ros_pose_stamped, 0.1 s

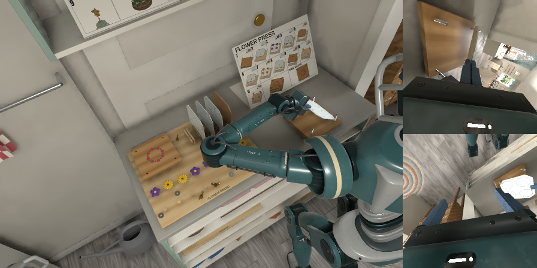R 287 -205 321, 0 0 -100, 0 100 0, 110. L 397 92 124, 29 -74 -61, 23 -56 80, 1. Base. Camera -301 538 980, 62 0 -79, -15 -98 -12
right_pose: {position: {x: 0.2867, y: -0.2054, z: 0.3213}, orientation: {x: 0.000, y: -1.000, z: 0.000, w: 0.000}}
right_gripper: {position: 0.1100}
left_pose: {position: {x: 0.3973, y: 0.0923, z: 0.1242}, orientation: {x: 0.880, y: 0.168, z: 0.081, w: 0.436}}
left_gripper: {position: 0.0007}
base: {forward: 0.0000, left: 0.0000, turn_left: 0.000}

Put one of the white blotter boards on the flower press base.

right_pose: {position: {x: 0.2864, y: -0.2053, z: 0.3215}, orientation: {x: 0.000, y: -1.000, z: 0.000, w: 0.000}}
left_pose: {position: {x: 0.3998, y: 0.0857, z: 0.1156}, orientation: {x: 0.881, y: 0.168, z: 0.082, w: 0.434}}
left_gripper: {position: 0.0197}
base: {forward: -0.0001, left: 0.0001, turn_left: 0.000}
